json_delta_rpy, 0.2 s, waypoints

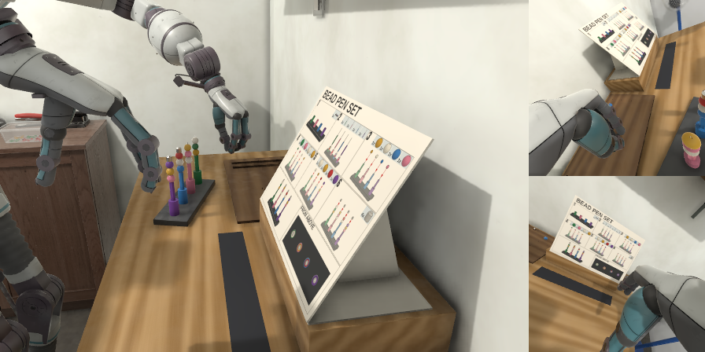R 489 -349 288, 0 0 -100, 100 0 0, 119, tips 21 -14 152, 30 130 154, 6 130 155. L 609 258 142, 0 0 -100, -83 56 0, 1, tips 22 -46 153, 34 -68 154, 9 -68 154. Base. Camera 720 -845 482, -1 93 -37, 100 1 -1

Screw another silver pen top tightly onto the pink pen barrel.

{"right": {"position": {"x": 0.1, "y": 0.0, "z": -0.1}, "rotation": {"roll": -0.1, "pitch": 0.0, "yaw": 0.0}, "thumb": {"thumb_x": 0.0, "thumb_y": 0.1, "thumb_z": 0.0}, "index": {"index_x": 0.0, "index_y": -0.1, "index_z": 0.0}}, "left": {"position": {"x": -20.6, "y": -9.7, "z": 11.0}, "rotation": {"roll": 0.0, "pitch": 0.0, "yaw": 13.5}, "grip": 0.00, "thumb": {"thumb_x": -1.0, "thumb_y": -8.0, "thumb_z": -3.0}, "index": {"index_x": -1.1, "index_y": 4.3, "index_z": -1.5}, "middle": {"middle_x": -0.2, "middle_y": 3.6, "middle_z": -1.6}}, "base": {"forward": 0.1, "left": 0.0, "turn_left": 0.0}}
